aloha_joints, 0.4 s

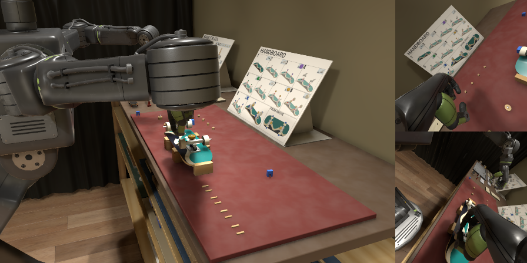R joints 102 48 -105 122 109 -47 -24, 354 -69 103, -1 0 -100, 0 100 0, 3, tips 18 34 106, 18 59 108, 6 45 62, -10 42 56, -22 41 51. L joints 110 75 -108 115 82 -54 23, 470 304 131, 0 0 -100, -94 34 0, 12, tips 17 -28 106, 17 -66 108, 7 -43 74, -10 -41 66, -22 -39 59. Torso joints 402. Base. Camera 136 -851 425, 31 88 -36, 94 -34 -1
[1.928, 1.315, -1.889, 2.007, 1.424, -0.951, 0.410, 0.12, 0.017, -0.028, 0.106, 0.017, -0.066, 0.108, 0.007, -0.043, 0.074, -0.010, -0.041, 0.066, -0.022, -0.039, 0.059, 1.782, 0.846, -1.824, 2.131, 1.899, -0.814, -0.424, 0.03, 0.018, 0.034, 0.106, 0.018, 0.059, 0.108, 0.006, 0.045, 0.062, -0.010, 0.042, 0.056, -0.022, 0.041, 0.051, 0.402, 0.000, 0.000, 0.000]

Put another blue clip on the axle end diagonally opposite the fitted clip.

[1.928, 1.316, -1.889, 2.008, 1.423, -0.951, 0.410, 0.12, 0.017, -0.027, 0.106, 0.018, -0.066, 0.108, 0.007, -0.044, 0.073, -0.010, -0.041, 0.066, -0.021, -0.039, 0.059, 1.789, 0.853, -1.848, 2.162, 1.817, -0.777, -0.368, 0.00, 0.018, 0.040, 0.103, 0.019, 0.053, 0.104, 0.006, 0.044, 0.063, -0.011, 0.042, 0.056, -0.021, 0.041, 0.052, 0.402, 0.000, 0.000, 0.000]
